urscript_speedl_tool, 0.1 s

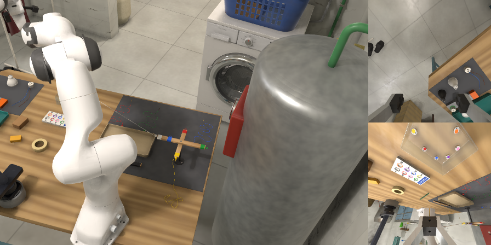R -450 1050 1244, 19 85 -49, 90 5 42, 0. L -735 991 1563, 4 100 5, 55 2 -83, 80. Camera 1218, 5 72 70, 100 -7 0

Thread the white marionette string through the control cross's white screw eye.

speedl(in_tool([0.009, -0.016, -0.003, 0.00, 0.00, 0.00]), a=5) # right
rq_move(255) # right
speedl(in_tool([0.000, 0.000, 0.000, 0.00, 0.00, 0.00]), a=5) # left
rq_move(0) # left
